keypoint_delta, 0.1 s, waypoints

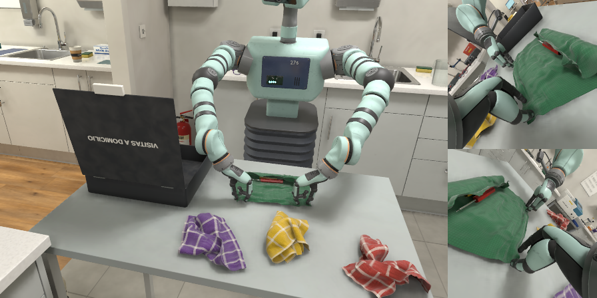R 58 586 884, 0 100 0, 93 0 -37, 8, tips 12 25 105, 13 54 106, 5 37 62. L 246 586 866, 0 100 0, 100 0 4, 8, tips 13 -25 105, 13 -55 105, 6 -36 62. Base. Camera 598, 0 43 90, 100 -1 0

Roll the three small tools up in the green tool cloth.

R503501499507500497492500503t500505500i501493500m500500499 L498501499493500500506500501t500496500i500505500 B500500500
